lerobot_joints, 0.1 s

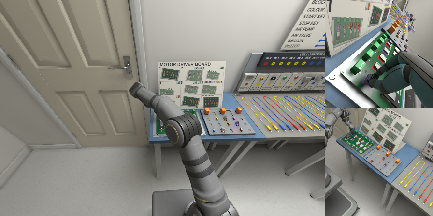R joints -20 44 15 59 -41 101 125, 521 134 39, -1 -1 -100, -4 -100 1, 0, tips 14 31 103, 13 49 105, 6 38 52. Torso joints 370. Base. Camera 22 154 549, 74 -5 -67, -6 -100 0
{"j1.pos": -19.6, "j2.pos": 44.2, "j3.pos": 15.3, "j4.pos": 58.7, "j5.pos": -41.0, "j6.pos": 100.8, "j7.pos": 125.4, "grip.pos": 0, "thumb_x.pos": 13.8, "thumb_y.pos": 30.8, "thumb_z.pos": 103.4, "index_x.pos": 13.4, "index_y.pos": 48.5, "index_z.pos": 104.6, "middle_x.pos": 5.8, "middle_y.pos": 37.6, "middle_z.pos": 52.5, "t1.pos": 370.2, "forward.pos": 0.0, "left.pos": 0.0, "turn_left.pos": 0.0}

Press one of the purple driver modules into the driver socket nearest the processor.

{"j1.pos": -19.6, "j2.pos": 44.3, "j3.pos": 15.2, "j4.pos": 58.6, "j5.pos": -40.9, "j6.pos": 100.9, "j7.pos": 125.2, "grip.pos": 0, "thumb_x.pos": 13.8, "thumb_y.pos": 29.7, "thumb_z.pos": 103.4, "index_x.pos": 13.4, "index_y.pos": 49.6, "index_z.pos": 104.6, "middle_x.pos": 5.8, "middle_y.pos": 37.6, "middle_z.pos": 52.4, "t1.pos": 370.1, "forward.pos": 0.1, "left.pos": 0.1, "turn_left.pos": 0.0}
